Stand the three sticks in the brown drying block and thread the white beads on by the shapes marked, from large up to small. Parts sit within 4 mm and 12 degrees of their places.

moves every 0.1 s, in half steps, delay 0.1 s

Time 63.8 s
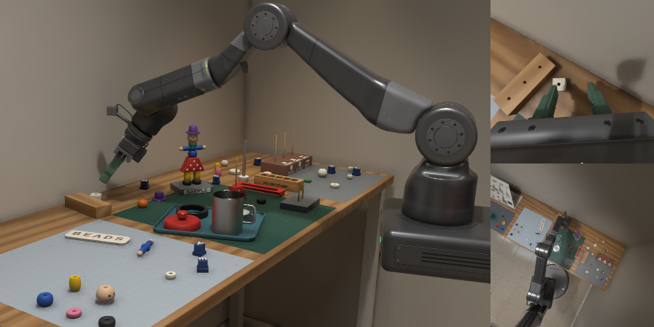C513 R410596618440579492486500599046e511496583

R494498466498482506500
R497498478498490502500
hold
hold
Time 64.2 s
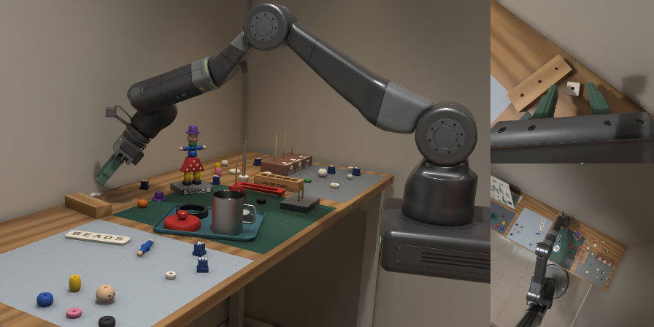C513 R408596614439578486477500597046e511496583

hold
hold
hold
R502500500
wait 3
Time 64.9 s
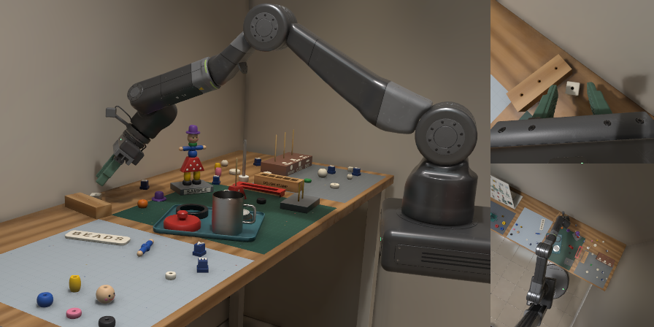C513 R408596614439578486477500597046e511497583

R498510496
R492524494500498502500
R488540495
R488548497
R494542496
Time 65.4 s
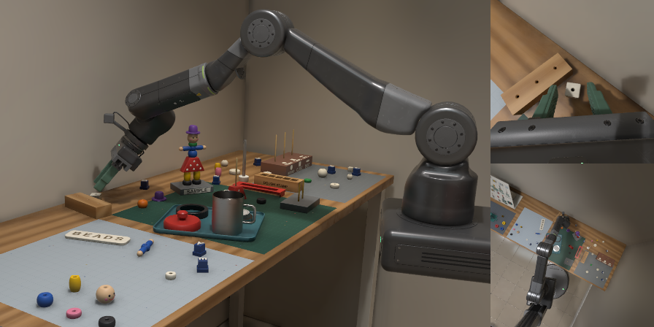C513 R407601613438577485476500597046e509501583

R500528498
R502512500
hold
hold
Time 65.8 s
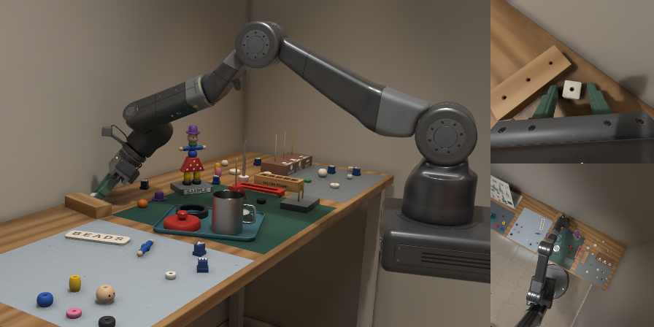C513 R406608613438577485476500597046e507506584

hold
R502498498500500500497
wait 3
R502498500500500500497
hold
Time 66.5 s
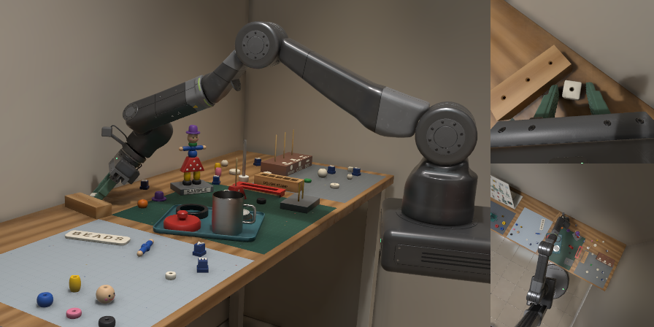C513 R406608613438577485476500597041e507506584

R502498500500500500497
hold
R502498498502500500497
hold
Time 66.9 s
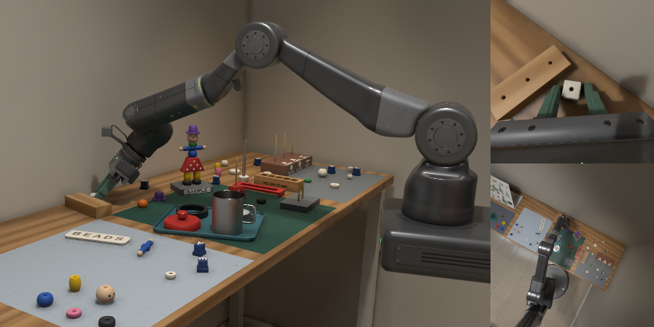C513 R406608613438577485476500597038e507506584

R502496498500500500497
hold
R500498500500500500497
hold
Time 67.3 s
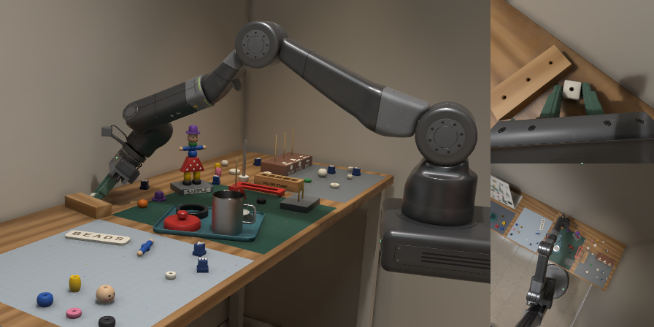C513 R406608613438577485476500597032e507506584

R502500498500500500497
hold
R502498500500500500497
hold
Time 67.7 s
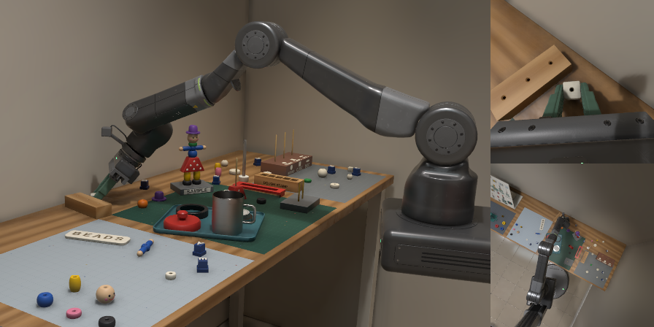C513 R406608613439578485476500597025e507506584

R502498500500500500497
hold
hold
R502480498
R502458498500498500497
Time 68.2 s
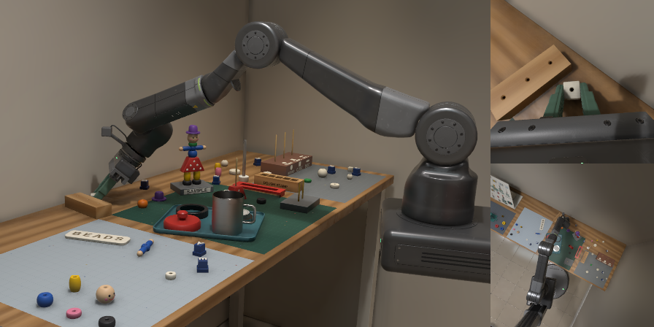C513 R406608613439578485476500597024e507506584

R502426498
R502404500
R504386502
R510386507
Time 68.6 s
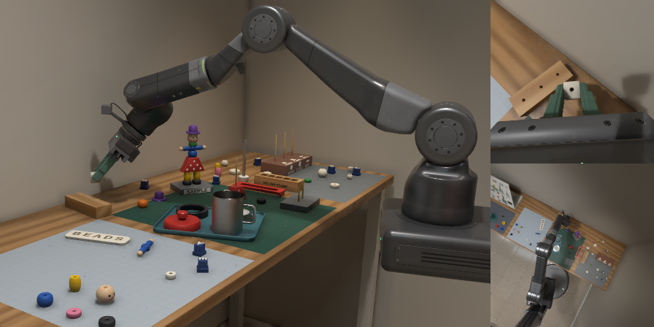C513 R406588613439578485476500597024e512494582

R523390517500502500500
R536396526500504500500
R550406537500506500500
R563418548500508500500
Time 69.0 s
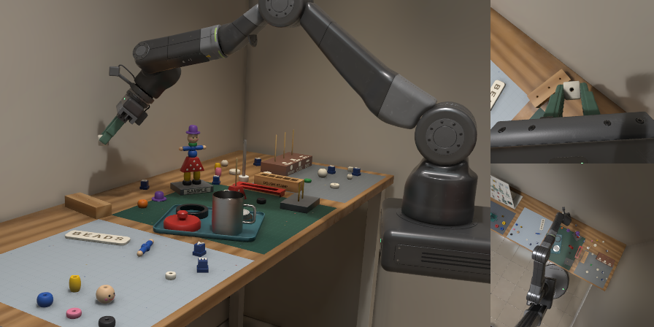C513 R411568617438577486478500597024e519484581

R573438558500510500500
R582454563500512500500
R586472567500512500500
R588484569500512500500
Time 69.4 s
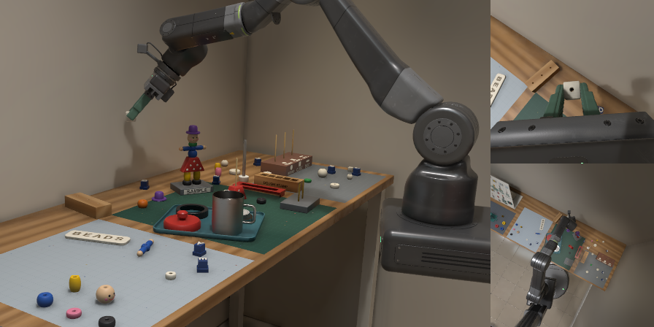C513 R430555632437577492487500599024e534469586

R590494571500514500500
R592496569500514500500
R592498569500514500500
R590498571500516498500
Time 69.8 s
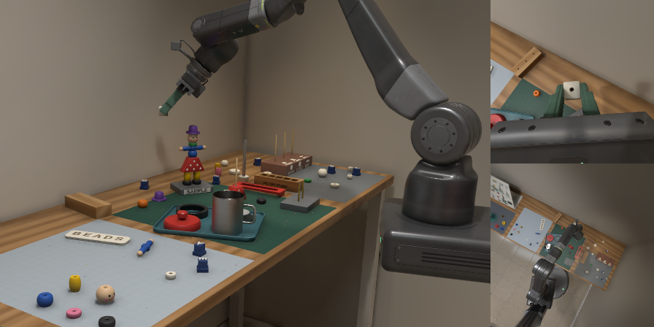C513 R449555648436577498497500600024e544464591

R590500571502516498500
R592498569502516500500
R592498569500516500500
R592498571500516500500
